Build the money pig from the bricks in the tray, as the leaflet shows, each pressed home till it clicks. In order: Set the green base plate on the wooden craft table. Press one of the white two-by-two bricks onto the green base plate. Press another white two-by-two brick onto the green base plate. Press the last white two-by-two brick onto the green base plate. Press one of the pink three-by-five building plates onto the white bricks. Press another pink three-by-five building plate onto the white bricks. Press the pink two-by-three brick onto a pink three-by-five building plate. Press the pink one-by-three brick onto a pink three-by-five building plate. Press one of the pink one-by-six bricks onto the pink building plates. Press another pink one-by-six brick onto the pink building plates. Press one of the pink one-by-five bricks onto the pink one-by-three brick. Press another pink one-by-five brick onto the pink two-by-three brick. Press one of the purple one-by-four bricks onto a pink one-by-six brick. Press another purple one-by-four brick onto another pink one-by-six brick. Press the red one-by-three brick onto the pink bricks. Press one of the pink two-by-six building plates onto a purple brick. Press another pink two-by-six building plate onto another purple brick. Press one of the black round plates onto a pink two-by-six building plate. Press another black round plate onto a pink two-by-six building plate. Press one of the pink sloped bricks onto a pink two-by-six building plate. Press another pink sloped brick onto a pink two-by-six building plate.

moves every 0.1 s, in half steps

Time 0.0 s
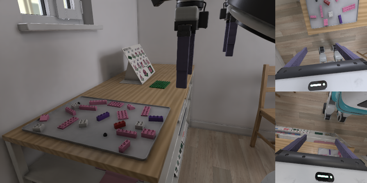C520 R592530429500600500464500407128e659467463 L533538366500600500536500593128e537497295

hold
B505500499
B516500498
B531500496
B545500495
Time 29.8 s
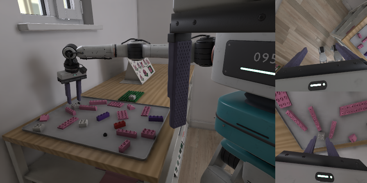C520 R414591459485598514431500428042e499527454 L524538292500600500451500587128e581496249

hold
hold
R502510501
R503522502500502500500
R502526504
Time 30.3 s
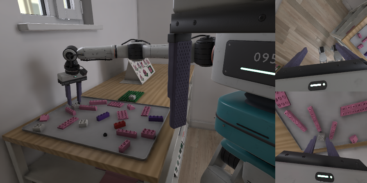C520 R414594459485598515431500428042e500528455 L524538292500600500451500587128e581496249

R501524503
R500516500
R499508497
R500504500
hold
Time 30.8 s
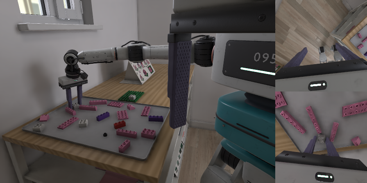C520 R415598460485598515431500428042e500529455 L524538292500600500451500587128e581496249

hold
hold
R500500500500500500460
R500500500500500500460
R500500500500500500460
R500500500500500500466
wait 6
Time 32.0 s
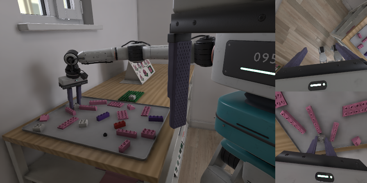C520 R415598460485598515431500428031e500529455 L524538292500600500451500587128e581496249

R500470500
R502444501
R513448505500496500500
R528468512500492500500
R545480522498490499500
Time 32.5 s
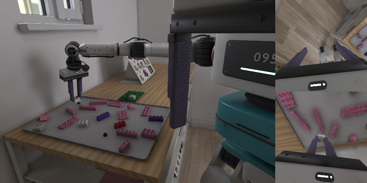C520 R418588461484598515433500426031e503526460 L524538292500600500451500587128e581496249

R564484530498488499500
R577490535498488499500
R584494539498488499500
R588498540499488497500
R588502540499486497500
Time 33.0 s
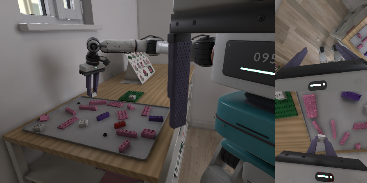C520 R436585470482598513441500419031e524525479 L524538292500600500451500587128e581496249

R588502540499486497500
R587502541499488497500e589500542
R587502541498488499500
R585504540498486499500
R580506537501486498500
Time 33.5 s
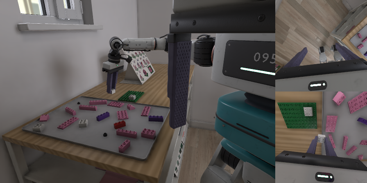C520 R463585482481598510453500412031e550524489 L524538292500600500451500587128e581496249

R570510531501488498500
R557516526498490499500e559504506
R544518521498490499500e549506503
R527516513500492500500e530502501
R517514507501494498500e518504501
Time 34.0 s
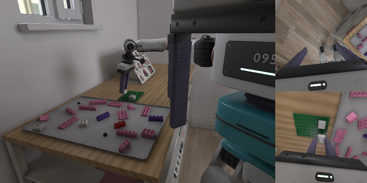C520 R477589488480598508462500407031e565524491 L524538292500600500451500587128e581497249

R508508502e509504501
R502504501e504500500
hold
hold
R502508501
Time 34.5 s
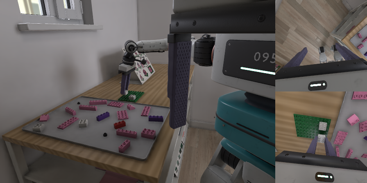C520 R478591488480598508463500407031e566524491 L524538292500600500451500587128e581496249

R502518501500498500500
R502522501
R500520500
R500514500
R500510500
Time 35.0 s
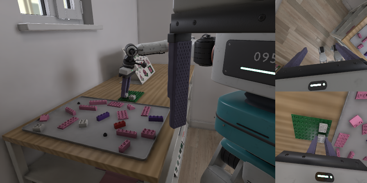C520 R478595488480598508464500407031e566524491 L524538292500600500451500587128e581496249

R500518500
R500526500
R500524500
R500520500
R500512500
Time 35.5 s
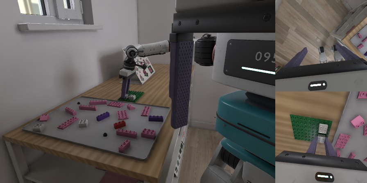C520 R478597488479598508464500407031e566524491 L524538291500600500452500587128e581496249

R500504500
hold
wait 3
R500500500500500500500
hold
hold
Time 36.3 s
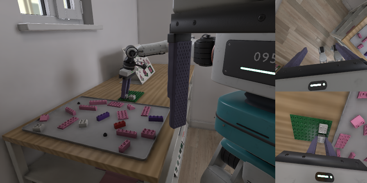C520 R478597488480598508464500407031e566524491 L524538292500600500451500587128e581496249

hold
R500500500500500500514
R500500500500500500511
hold
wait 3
R500492500
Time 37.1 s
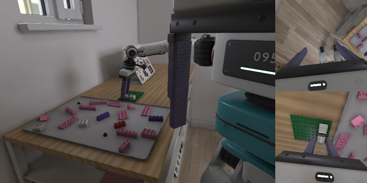C520 R478597488480598508464500407042e566524491 L524538292500600500451500587128e581496249

R501472498
R497458494
R486462485500498500500
R469472470500494500500
R453480454501494503500e453504498
